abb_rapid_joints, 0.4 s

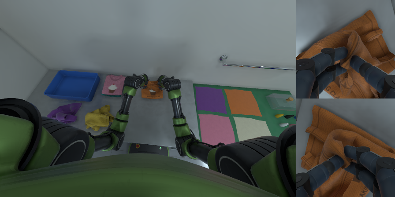R joints -16 5 110 12 -59 160, 587 -53 88, 29 8 -95, -79 -53 -29, 0, tips 0 -9 145, 12 5 147, -12 3 147. L joints -13 4 111 16 -61 156, 583 76 89, 29 -8 -95, 78 -56 28, 0, tips 0 13 146, 12 -5 147, -12 -3 147. Torso joints 598. Base. Head 5 62. Camera 98 6 784, 46 4 -88, 9 -100 0
T_ROB_R: MoveAbsJ [-16.3,5.4,109.8,12.3,-59.3,160.4], vmax, fine, tool0;
T_ROB_R: g_MoveTo 0.0;
T_ROB_R: Set_thumb [0.0,-9.5,145.1];
T_ROB_R: Set_index [11.5,4.6,146.6];
T_ROB_R: Set_middle [-11.5,3.0,147.1];
T_ROB_L: MoveAbsJ [-13.0,4.4,111.5,16.3,-61.2,155.8], vmax, fine, tool0;
T_ROB_L: g_MoveTo 0.0;
T_ROB_L: Set_thumb [0.0,13.1,145.5];
T_ROB_L: Set_index [11.5,-5.1,147.0];
T_ROB_L: Set_middle [-11.5,-2.9,147.5];
Set_torso [597.6];
Set_base [0.0,0.0,0.0];
Set_head [5.1,62.0];

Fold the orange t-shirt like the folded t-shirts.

T_ROB_R: MoveAbsJ [-18.3,2.1,124.8,11.8,-74.3,163.9], vmax, fine, tool0;
T_ROB_R: Set_thumb [0.0,7.5,136.6];
T_ROB_R: Set_index [11.5,-8.7,139.8];
T_ROB_R: Set_middle [-11.5,-11.5,139.8];
T_ROB_L: MoveAbsJ [-13.8,0.9,125.2,16.6,-74.5,158.8], vmax, fine, tool0;
T_ROB_L: Set_thumb [0.0,-4.5,137.7];
T_ROB_L: Set_index [11.5,7.8,140.7];
T_ROB_L: Set_middle [-11.5,12.2,139.9];
Set_base [0.2,0.0,0.0];
